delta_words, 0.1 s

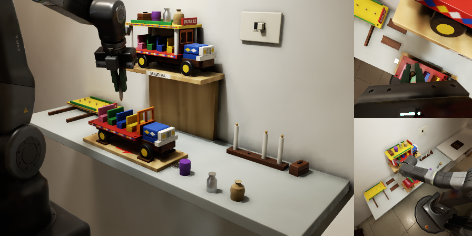R -169 257 1066, 6 96 26, 98 0 -20, 11. Base. Camera 1222, 0 32 95, 100 -1 0

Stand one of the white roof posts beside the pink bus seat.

R left 26 down 5 away 24 tipaway 0 close 11 B500500500
